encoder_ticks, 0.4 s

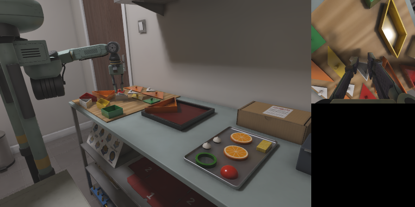R joints -72 101 77 117 74 96 83, 634 84 97, 0 -1 -100, -76 65 0, 24. Torso joints 619. Base. Camera -12 -836 369, 68 65 -33, 67 -74 -6
1228,3196,2925,3380,2889,3141,2996,24,619,0,0,2048

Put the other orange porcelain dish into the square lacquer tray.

1064,3191,2931,3343,2905,3152,2938,24,619,0,0,2048
